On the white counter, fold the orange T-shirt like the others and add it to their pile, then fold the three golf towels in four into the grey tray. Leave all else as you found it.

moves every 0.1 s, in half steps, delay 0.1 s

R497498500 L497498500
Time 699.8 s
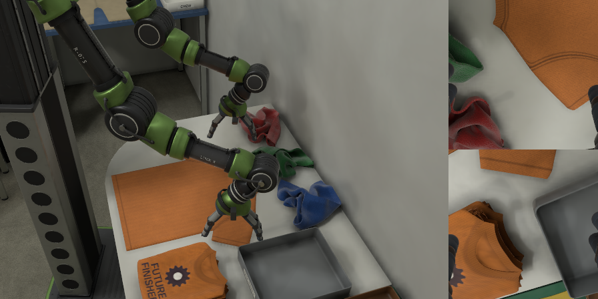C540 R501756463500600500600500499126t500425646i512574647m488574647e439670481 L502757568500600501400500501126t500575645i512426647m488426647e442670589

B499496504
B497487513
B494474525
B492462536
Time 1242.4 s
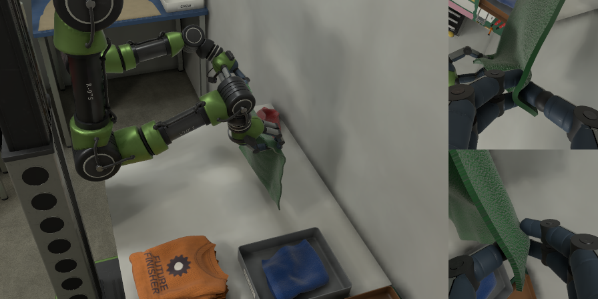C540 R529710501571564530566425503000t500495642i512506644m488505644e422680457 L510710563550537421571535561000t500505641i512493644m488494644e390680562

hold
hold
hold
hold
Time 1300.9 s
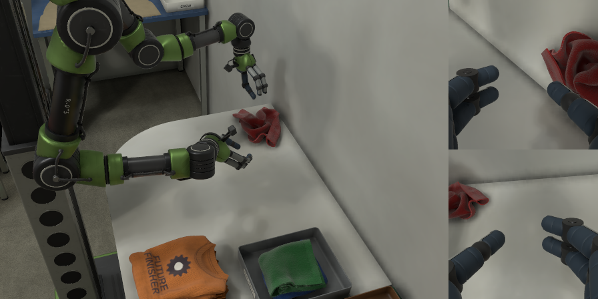C540 R506734522565557551552517416036t500473645i512526647m488526647e397689459 L523740608538572442462569562048t500533646i512468647m488468647e432687589

R450454545512466464500 L459498615512520507500t500501500i500499500m500499500
R447454543514468465500 L455498611512520507500
R447452540514470465500 L453498607511520509500
R449456537513472470500 L453496597511518509500
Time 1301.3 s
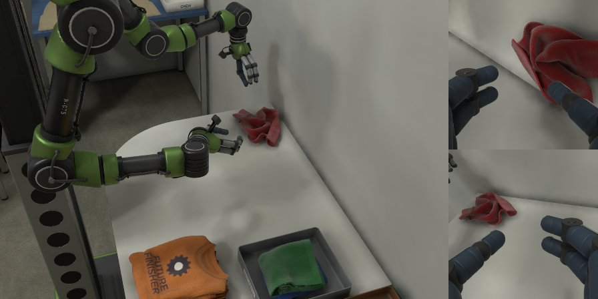C540 R499726530563540567570509429035t500473645i512525647m488525647e395688456 L517740628528577443468563570049t500533646i512468647m488468646e435684597

R454460530511476473500 L457496585510516507500
R464468520509482479500 L467498563508512506500
R473478512507488485500 L476498545506508505500
R485488506505492491500
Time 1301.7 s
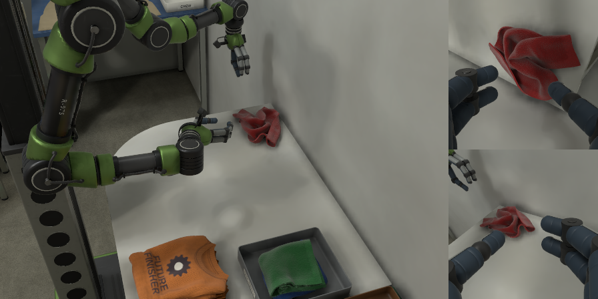C540 R491720535559527576579501439035t500473645i512525647m488525647e393687453 L511740641520581445472559576049t500534646i512467647m488467646e437680604

R492494501 L493498510
hold
hold
hold
hold
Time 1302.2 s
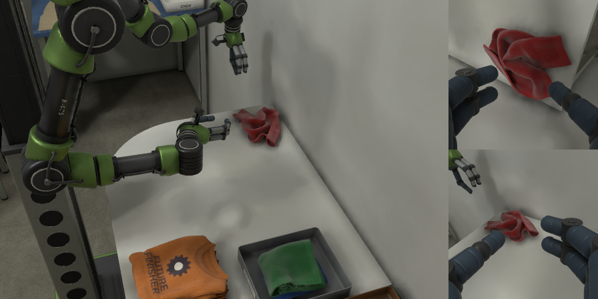C540 R490719536558524578580500441035t500473645i512525647m488525647e393687453 L509740644519582446472557577049t500534646i512467647m488467646e437680605

hold
R500500497
L498496496
R498500496
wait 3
R500500497 L500500497
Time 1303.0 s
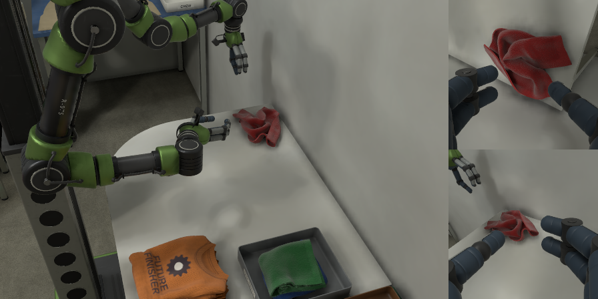C540 R490719536558524578580500441035t500473645i512525647m488525647e393687453 L509740643519582446472557577049t500534646i512467647m488467646e437680605

R500508497e502508501 L500508497e500508500
R498520499e502522501 L498520499e500522500
R498538499e503540500 L498538499e500538500
R498554499e503550500 L498554499e500550500
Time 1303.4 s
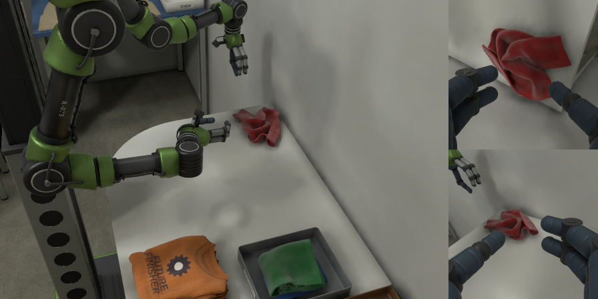C540 R490721536558524578580500441035t500473645i512525647m488525647e393688453 L509742643519582446472557577049t500534646i512467647m488467646e437681605

R498564499e504556501 L498564499e502554501
R498564499e504556501 L498562499e502554501
R498558499e502556501 L498556499e500554500
R498552499e502556501 L498552499e500554500
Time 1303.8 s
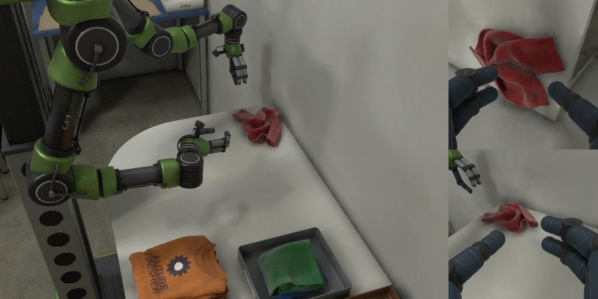C540 R490731536558524578580500441035t500473645i512525647m488525647e393697453 L509752643519582446472558577049t500534646i512467647m488467646e437689605

R500552497e500556500 L498550499e500556500
R500554497e502556501 L498554499e500556500
R500554497e500556500 L500554497e500556500
R498550499e500556500 L500548497e500556500
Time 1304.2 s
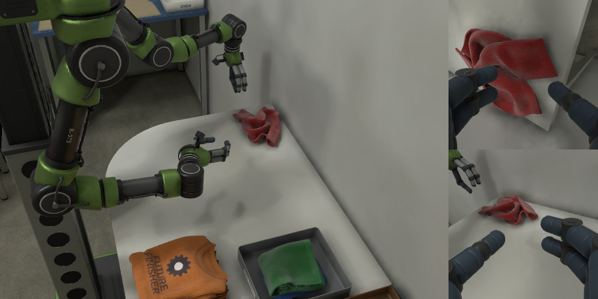C540 R490740536558524578580500441035t500473645i512525647m488525647e393706453 L509761643519582446472557577049t500534646i512467647m488467646e437698605

R498536499e498550499 L500536497e500552500
R498520499
L498506499
hold
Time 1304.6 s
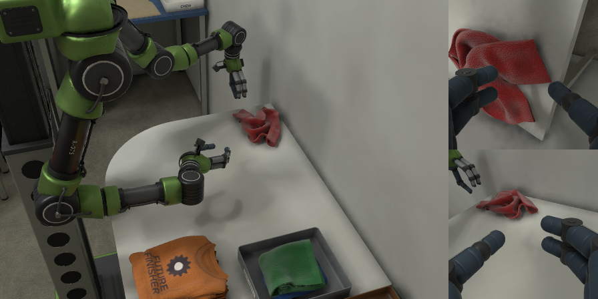C540 R490746536558524578580500441035t500473645i512525647m488525647e393714453 L509767643519582446472557577049t500534646i512467647m488467646e437707605

hold
L502510501501502498500
L505520504501504498500
L508534506501506498500
L510544507503508500500
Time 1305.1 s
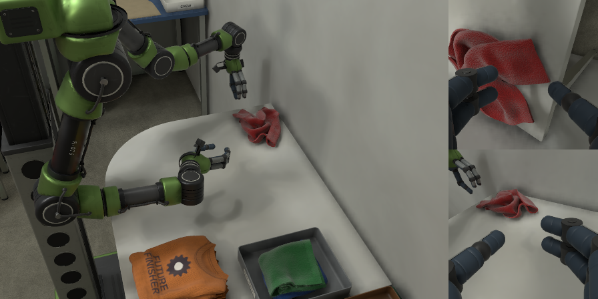C540 R490746536558524578580500441035t500473645i512525647m488525647e393715453 L510768644519582446473557577049t500534646i512467647m488467646e437707605

L510550507503508500500
L508550506503508500500
L505546504503506500500
L502544501503506500500
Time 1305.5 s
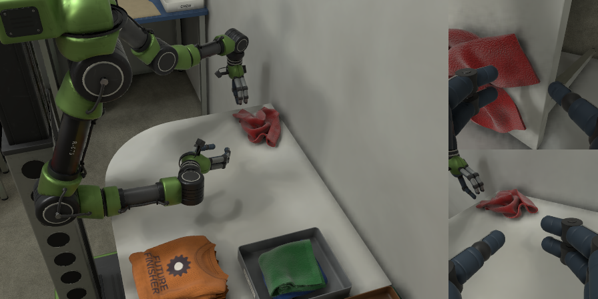C540 R490746536558524578580500441035t500473645i512525647m488525647e393715453 L512776645516582446477557579049t500534646i512467647m488467646e441704608

L500540500
L500538497
L500530497
L501522496
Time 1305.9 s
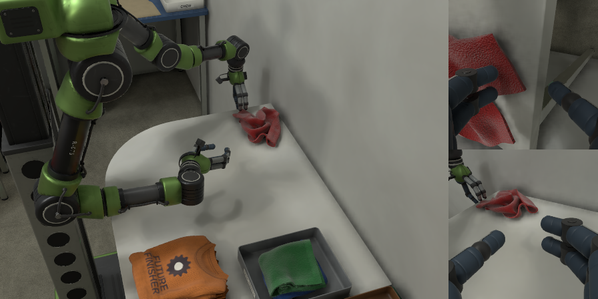C540 R490746536558524578580500441035t500473645i512525647m488525647e393715453 L512784645515583446479556580049t500534646i512467647m488467646e443702609

hold
hold
hold
hold
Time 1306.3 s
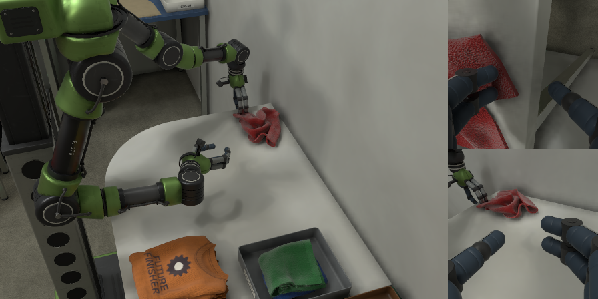C540 R490746536558524578580500441035t500473645i512525647m488525647e393715453 L512787645515583446479556580049t500534646i512467647m488467646e444701610

L498502499
L498504499
L498504499
hold
Li500501500
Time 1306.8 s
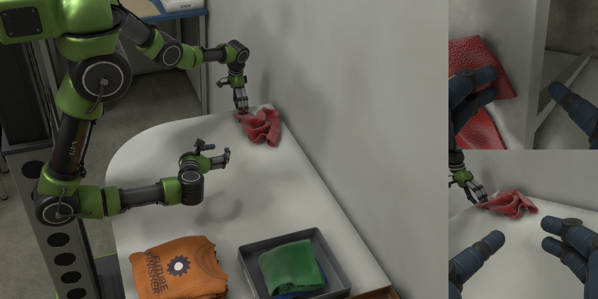C540 R490746536558524578580500441035t500473645i512525647m488525647e393715453 L512787645515583446479556580050t500534646i512467647m488467646e444700610

hold
Lm500501500
Li500502500
hold
L498502499m500502500
L497502500
L495502504500498500500
L495502506i500503500
L494502508498496499500
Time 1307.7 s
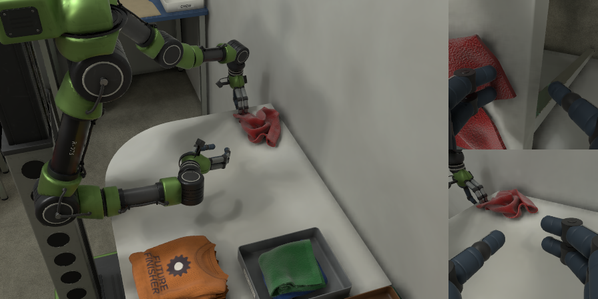C540 R490746536558524578580500441035t500473645i512525647m488525647e393715453 L512787645515583446479556580051t500534646i512466647m488466647e445700611

L494502511m500503500
L493502512497496500500i500504500
L492502514497496500500m500504500
L492502517i500505499
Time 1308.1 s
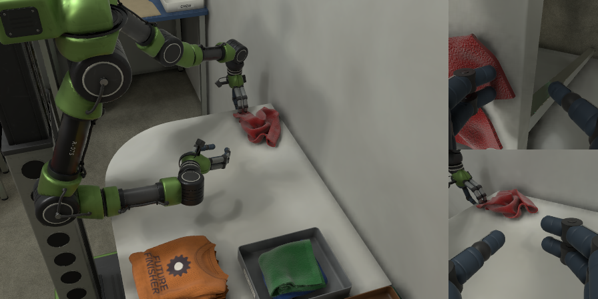C540 R490746536558524578580500441035t500473645i512525647m488525647e393715453 L511787647517582445478558579051t500534646i512466647m488466647e445699612

L491502518498496499500
L490502520498496499500i500505499m500505500
L488502519
L489502517498498499500
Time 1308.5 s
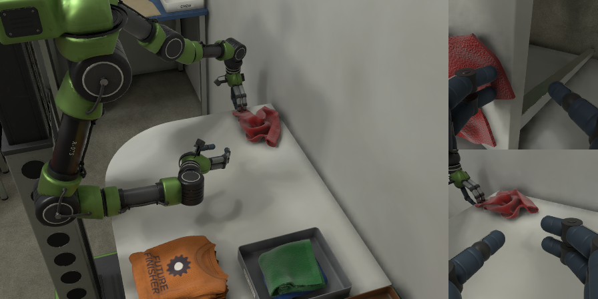C540 R490746536558524578580500441035t500473645i512525647m488525647e393715453 L510787650518581444476559577050t500534646i512467646m488466647e446696615

L493502512i500505500
L495502506m500505499
hold
hold
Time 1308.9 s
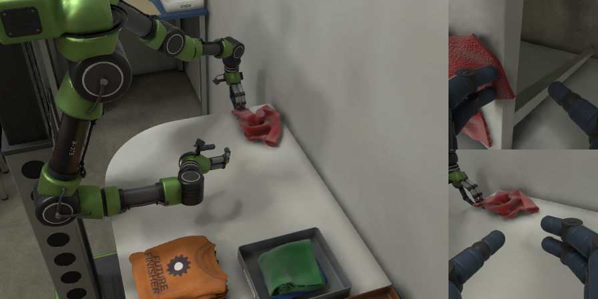C540 R490746536558524578580500441035t500473645i512525647m488525647e393715453 L510788652519580443476560576050t500534646i512467647m488467647e446694618

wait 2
L500502500t500499500i500503500m500503500
L500500500i500502500m500502500
Lt500494499i500506499m500505499
R498500499 L500498500t500497500i500504500m500504500
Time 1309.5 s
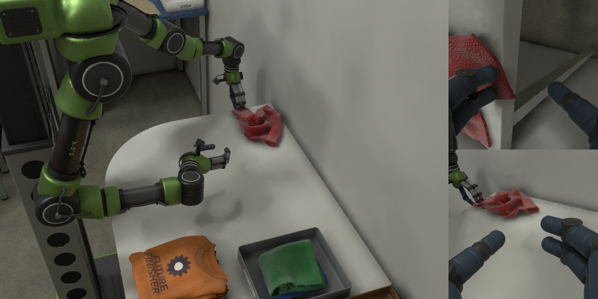C540 R490746536558524578580500441035t500473645i512525647m488525647e393715453 L510787653519580443476560576049t500533646i512467647m488467647e447694618

Lt500494499i500506499m500506499
L501498498t500486496i500513497m500513497
L500496497t500498500i500505500m500505500
L499496494t500499501i500501500m500500501
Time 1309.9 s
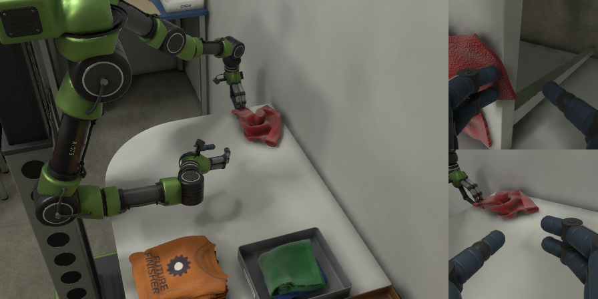C540 R490746536558524578580500441035t500473645i512525647m488525647e393715453 L510787653519580443476560576038t500525644i512470646m488470646e447694618

L499498494t500496500i500505499m500505499
L500496493t500499501i500503500m500503500
L500494493t500499501i500504501m500505500
L499494492t500499501
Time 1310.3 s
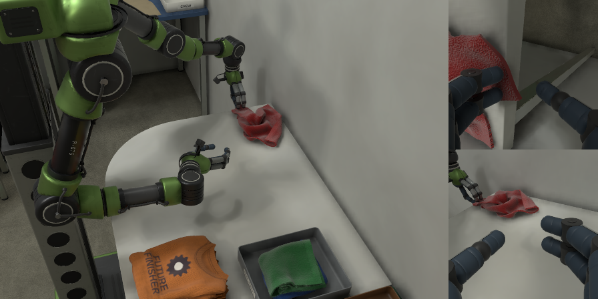C540 R490746536558524578580500441035t500473645i512525647m488525647e393715453 L510787652519580443476560576031t500521644i512473646m488473646e446695617

Li500504500m500504500
L500494493t500496500i500505500m500505500
L499494494i500506500
L499494494t500495500m500505500
